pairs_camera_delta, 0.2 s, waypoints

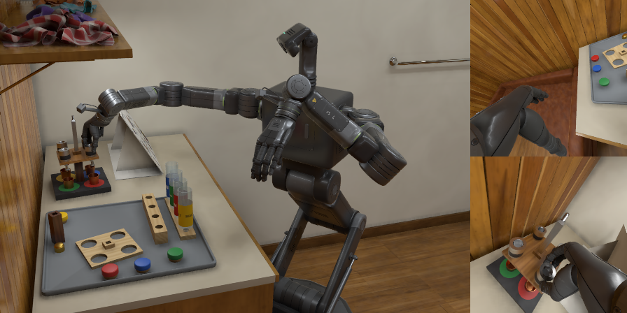R -536 -35 1845, -14 95 27, -64 -30 71, 28, tips 14 25 124, 24 69 126, 3 66 125, -10 43 56, -22 42 51. L 88 30 1327, -1 92 38, 59 -30 75, 96, tips 15 12 123, 21 -106 124, 4 -106 125, -13 -107 122, -28 -104 102. Base. Camera 1665, 1 -93 -38

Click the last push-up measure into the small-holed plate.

R: position x=+1 y=+3 z=+1 rotation rx=+0.2 ry=-0.1 rz=+0.4 grip=-15 thumb thumb_x=+6 thumb_y=+41 thumb_z=-18 index index_x=-3 index_y=-23 index_z=-8 middle middle_x=+1 middle_y=-20 middle_z=-9 ring ring_x=+0 ring_y=+0 ring_z=+0 little little_x=+0 little_y=+0 little_z=+0 | L: position x=+1 y=+0 z=+0 | base forward=+0 left=+0 turn_left=+0.0
